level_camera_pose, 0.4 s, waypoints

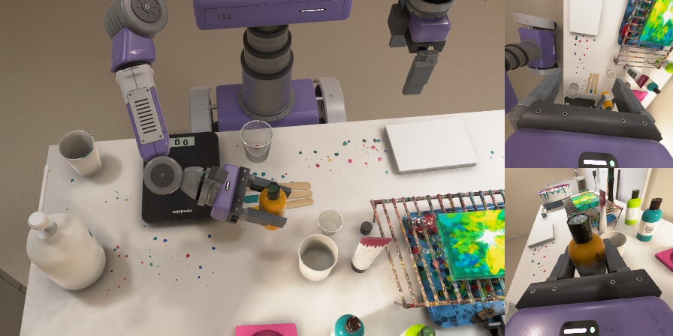R 40 819 403, 96 23 -17, -18 0 -98, 52. L 243 609 561, 0 100 0, 6 0 -100, 94. Camera 941, -1 86 51, 100 2 0
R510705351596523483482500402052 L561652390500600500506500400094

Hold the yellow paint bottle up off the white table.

R525703366597523504504500400042 L561652390500600500426500433094
